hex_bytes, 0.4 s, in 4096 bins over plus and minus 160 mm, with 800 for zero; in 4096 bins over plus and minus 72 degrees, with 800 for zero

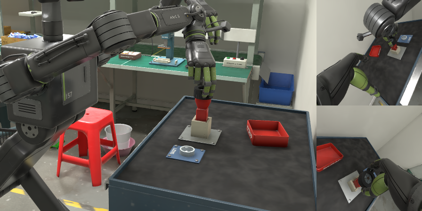R 140 311 1031, 0 100 -1, 20 -1 -98, 52, tips 15 12 124, 24 79 126, 6 79 125, -10 40 66, -22 39 60. L 147 202 1259, 2 100 -2, -65 3 75, 96, tips 15 12 123, 23 -106 124, 6 -106 125, -10 -40 66, -21 -39 60. Base. Camera 458, 1 33 94, 100 -3 0

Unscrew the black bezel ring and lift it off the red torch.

80C80180D801803447A358108B77E87F67997F37FF79D7E78018017C380F7FE7CC800800800800800800000800800800800800800800800800800800800800800800800800800
